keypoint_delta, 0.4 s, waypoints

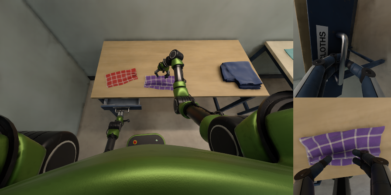R 132 753 558, 1 100 0, 100 -1 -6, 50, tips 0 -34 145, 12 33 147, -12 33 146. L -225 934 291, -1 47 88, 1 88 -47, 0, tips 0 6 144, 12 -2 144, -12 -1 145. Base. Camera 1660, 0 91 42, 100 0 0

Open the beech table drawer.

R500500500496500500505500499t500500500i500500500m500500500 L501498415500499502500499501t500483491i500510495m500512493 B500500500
